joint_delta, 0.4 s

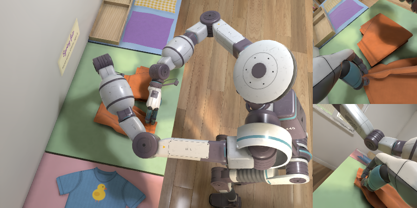R joints 98 55 -77 121 111 -32 -44, 580 8 800, 2 47 -88, 6 88 47, 0, tips 23 52 151, 31 70 155, 6 68 153. L joints 109 6 -65 66 71 -96 -40, 825 -98 807, 3 46 -89, 7 89 46, 13, tips 22 -41 153, 30 -74 155, 6 -74 154. Torso joints 285. Base. Camera 481 874 2389, 5 -52 -85, -98 -19 6

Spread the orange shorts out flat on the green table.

Rt502524490i498480492m501492496 L502495500495499500500507t500502500i500496500m500495500 B500500500
